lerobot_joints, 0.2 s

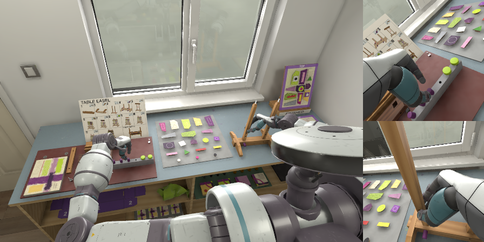R joints 65 61 -53 101 67 -34 54, 769 -256 149, 9 64 -76, 99 -12 1, 12, tips 22 40 153, 29 73 154, 6 72 155. L joints 50 65 -28 88 81 -56 -19, 720 521 116, -1 -4 -100, -91 42 0, 12, tips 22 -35 153, 23 -81 155, 8 -54 93. Torso joints 477. Base. Camera -140 383 1112, 73 -16 -67, -19 -98 2
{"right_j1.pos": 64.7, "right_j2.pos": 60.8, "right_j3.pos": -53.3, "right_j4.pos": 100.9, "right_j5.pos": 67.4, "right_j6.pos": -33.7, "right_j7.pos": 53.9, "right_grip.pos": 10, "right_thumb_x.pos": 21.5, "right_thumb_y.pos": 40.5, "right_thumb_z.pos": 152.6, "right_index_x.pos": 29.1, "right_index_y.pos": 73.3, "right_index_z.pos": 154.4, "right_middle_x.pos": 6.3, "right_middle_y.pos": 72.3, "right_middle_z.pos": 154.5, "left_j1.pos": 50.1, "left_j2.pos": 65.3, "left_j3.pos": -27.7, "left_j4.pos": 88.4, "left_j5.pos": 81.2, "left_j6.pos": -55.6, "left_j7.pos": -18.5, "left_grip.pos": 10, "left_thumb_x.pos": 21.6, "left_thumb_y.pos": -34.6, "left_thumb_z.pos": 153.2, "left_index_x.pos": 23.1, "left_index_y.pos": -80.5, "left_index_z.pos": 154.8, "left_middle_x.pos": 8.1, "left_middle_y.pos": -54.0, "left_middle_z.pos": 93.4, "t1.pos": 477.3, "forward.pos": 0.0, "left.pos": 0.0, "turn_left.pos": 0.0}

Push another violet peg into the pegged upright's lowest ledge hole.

{"right_j1.pos": 64.5, "right_j2.pos": 60.5, "right_j3.pos": -53.6, "right_j4.pos": 100.6, "right_j5.pos": 67.3, "right_j6.pos": -33.8, "right_j7.pos": 53.8, "right_grip.pos": 0, "right_thumb_x.pos": 29.7, "right_thumb_y.pos": 68.5, "right_thumb_z.pos": 142.5, "right_index_x.pos": 29.3, "right_index_y.pos": 50.8, "right_index_z.pos": 145.5, "right_middle_x.pos": 6.0, "right_middle_y.pos": 67.8, "right_middle_z.pos": 153.0, "left_j1.pos": 50.1, "left_j2.pos": 65.0, "left_j3.pos": -28.5, "left_j4.pos": 88.0, "left_j5.pos": 80.8, "left_j6.pos": -54.9, "left_j7.pos": -18.7, "left_grip.pos": 10, "left_thumb_x.pos": 21.8, "left_thumb_y.pos": -34.8, "left_thumb_z.pos": 153.4, "left_index_x.pos": 23.0, "left_index_y.pos": -81.1, "left_index_z.pos": 154.9, "left_middle_x.pos": 8.0, "left_middle_y.pos": -53.9, "left_middle_z.pos": 93.4, "t1.pos": 478.6, "forward.pos": 0.0, "left.pos": 0.1, "turn_left.pos": 0.0}
